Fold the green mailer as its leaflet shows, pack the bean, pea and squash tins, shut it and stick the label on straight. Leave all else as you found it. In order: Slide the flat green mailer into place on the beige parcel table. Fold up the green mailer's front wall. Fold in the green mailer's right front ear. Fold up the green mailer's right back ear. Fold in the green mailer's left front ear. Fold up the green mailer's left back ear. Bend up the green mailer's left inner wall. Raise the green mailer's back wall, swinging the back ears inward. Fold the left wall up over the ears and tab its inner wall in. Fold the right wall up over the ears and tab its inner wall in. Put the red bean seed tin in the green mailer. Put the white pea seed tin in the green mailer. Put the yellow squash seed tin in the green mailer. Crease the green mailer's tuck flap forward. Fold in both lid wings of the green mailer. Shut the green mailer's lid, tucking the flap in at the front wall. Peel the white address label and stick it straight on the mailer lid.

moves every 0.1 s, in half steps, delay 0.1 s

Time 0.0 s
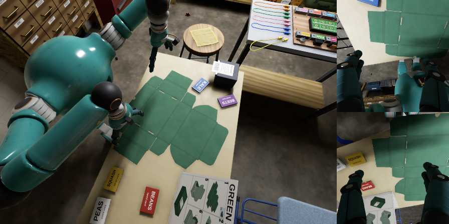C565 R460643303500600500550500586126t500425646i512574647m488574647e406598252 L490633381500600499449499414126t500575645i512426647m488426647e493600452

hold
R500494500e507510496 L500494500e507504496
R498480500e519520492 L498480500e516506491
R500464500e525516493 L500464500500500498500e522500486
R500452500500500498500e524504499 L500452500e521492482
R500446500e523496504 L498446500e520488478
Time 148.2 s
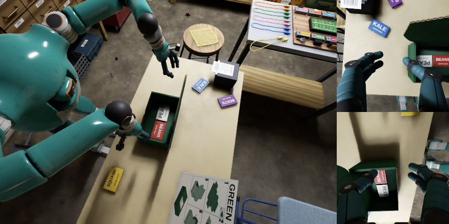C565 R460657292500600501403500525067t500458645i512542646m488542646e403579241 L504647375541590487472499404043t500531646i512471647m488471647e450607450

R430516394e410510426
R433524397500502500500e409520432
R437534406
R445536419
R460530441498502502500
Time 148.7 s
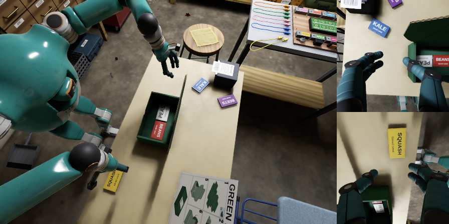C565 R442663266500600501404500527067t500458645i512542646m488542646e380585224 L504647375541590487472499404043t500531646i512471647m488471647e450608450

R477518464
R491510484
hold
hold
hold
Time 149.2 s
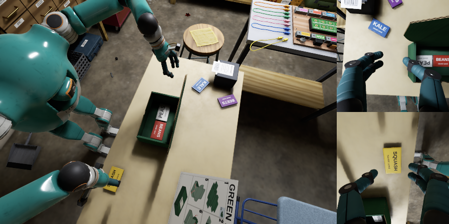C565 R438667259500600500404499528067t500458645i512542646m488542646e376587222 L504647375541590488472499404043t500531646i512471647m488471647e450608449

R500514500t500495500i500504500m500504500
R502532500
R502558502i500504500m500504500
R502572502e527512505
R500568502
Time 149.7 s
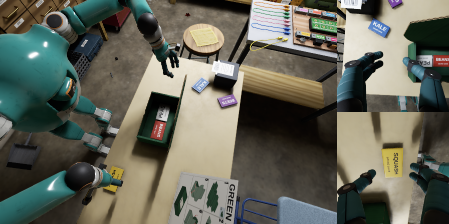C565 R438678259499600500404499528076t500453645i512546646m488546647e380589222 L504647375541590488472499404043t500531646i512471647m488471647e450608449

R500552500
R500540500
R502530500
R500516500
hold
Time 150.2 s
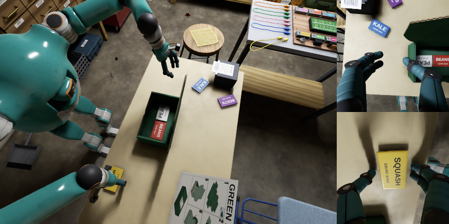C565 R438686259499600500404499528077t500453645i512547646m488547646e384592222 L504647375541590488472499404043t500531646i512471647m488471647e450607449

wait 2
R500504500t500506501i500494501m500494501
R500498500t500506500
Rt500505500
R500498500t500504500i500495500m500495500
Rt500505500i500495500m500495500
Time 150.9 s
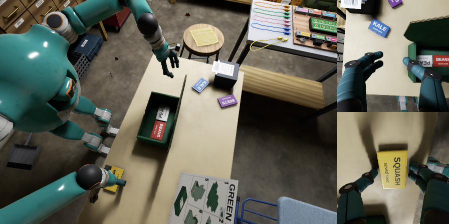C565 R438686259499600500404499528066t500458645i512541647m488541647e383592222 L504647375541590488472499404043t500531646i512471647m488471647e450608449

Ri500495500m500495500
Rt500505500i500495500m500495500
Rt500505500i500495500m500495500
Rt500505500i500495500m500495500
Rt500503499i500498499m500498499
Rt500510498i500493499m500493499
Rt500517496i500488497m500488497
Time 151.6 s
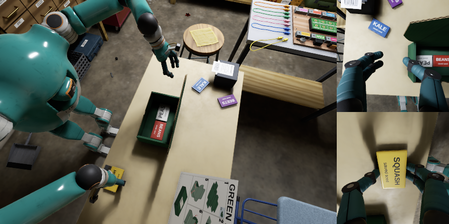C565 R438686259499600500404499528056t500463646i512536647m488536647e383592222 L504647375541590488472499404043t500531646i512471647m488471647e450608449

Rt500518496i500486498m500486498
Rt500518496i500485497m500485497
hold
R500492500
R500480500t500519496
R500454502
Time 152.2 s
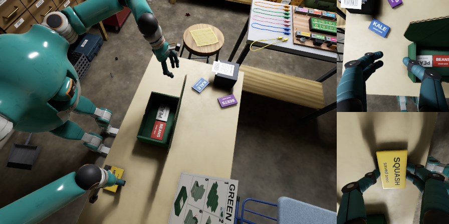C565 R438684259500600500404499528053t500465645i512535646m488535646e382591222 L504647375541590488472499404043t500531646i512471647m488471647e450608449

R504430507
R522418530e507468515
R542418557e539458533
R563430581500498500500
R574448597
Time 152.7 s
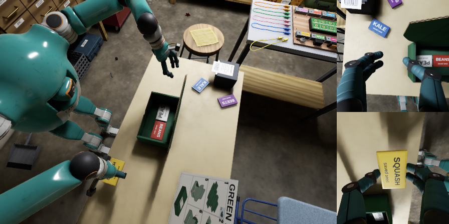C565 R446664270500600500404500527053t500465645i512535646m488535646e388583228 L504647375541590488472499404043t500531646i512471647m488471647e450607449

R578466607500498500500
R581476610500498500500e597484587
R581482610500498500500e592490596
R583484610e582498598
R581488610502498498500e580510605
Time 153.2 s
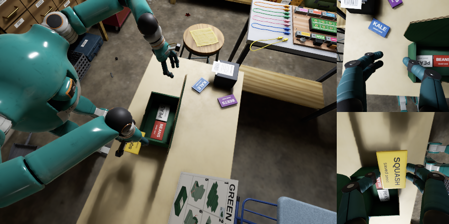C565 R468657299499600500403499526053t500465645i512535646m488535646e413580252 L504647375541590488472499404043t500531646i512471647m488471647e450607449

R581494608502496498500e570518606
R575510601
R569520592500498498500
R550522566
R532516540
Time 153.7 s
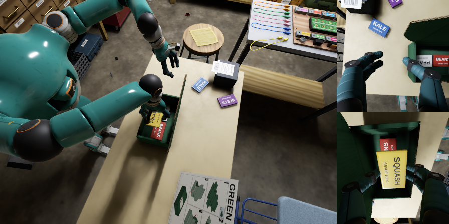C565 R486660325499600500403499523053t500465645i512535646m488535646e428588279 L504647375541590488472499404043t500531646i512471647m488471647e450607449

R515508515
R505502503
hold
hold
R498516498
R498538498
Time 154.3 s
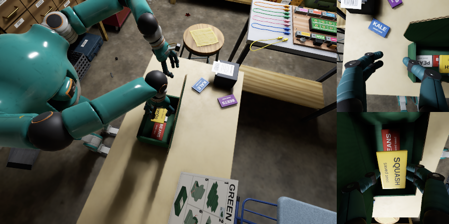C565 R488661327500600500403500524053t500465645i512535646m488535646e430590281 L504647375541590488472499404043t500531646i512471647m488471647e450607449

R498564498
R498578500
R500574500
R500560500
R500542500
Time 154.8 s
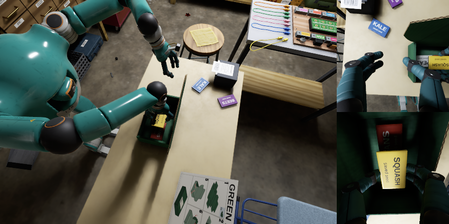C565 R487678327500600500403500524053t500465645i512535646m488535646e432599281 L504647375541590488472499404043t500531646i512471647m488471647e450607449

R500524500500498500500
R500510500
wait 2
Rt500514497i500489498m500489498
R500502500t500505500i500496500m500496500
Rt500499500i500501500m500501500
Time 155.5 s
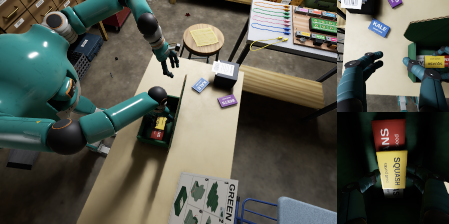C565 R487683327500600500403500523055t500464646i512536646m488536647e433600281 L504647375541590488472499404043t500531646i512471647m488471647e450607449

Rt500498500i500502500m500502500
Rt500497500i500503500m500503500
R500498500t500496500i500504500m500504500
R500484500t500495500i500505500m500505500
R500468500i500503500m500503500 L500498498500502500500
R500440500 L498488488506512499500
